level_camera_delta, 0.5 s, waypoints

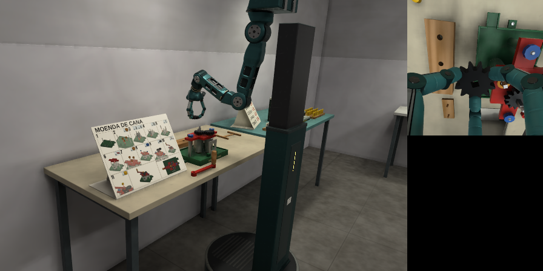R -38 369 1745, 1 100 0, 44 -1 -90, 42, tips 0 -29 151, 26 15 151, -26 15 151. Base. Camera 576, 1 27 96, 100 -4 0

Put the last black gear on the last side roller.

R501498498500500500486t500527486i466480478m534480478 B472501468
